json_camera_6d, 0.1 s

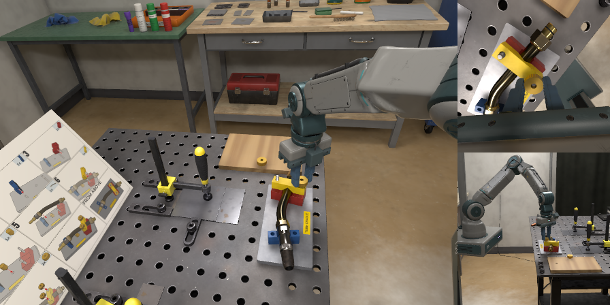R 180 65 758, 7 78 62, 91 -31 28, 27. Base. Camera 626, -8 -78 -62
{"arm": {"position": [0.180, 0.065, 0.758], "rotation": [-0.410, -0.542, 0.733, 0.909, -0.308, 0.281], "gripper": 0.027}, "base": [0.000, 0.000, 0.000]}

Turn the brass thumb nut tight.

{"arm": {"position": [0.181, 0.066, 0.757], "rotation": [-0.631, -0.443, 0.637, 0.772, -0.437, 0.461], "gripper": 0.042}, "base": [0.000, 0.000, 0.000]}
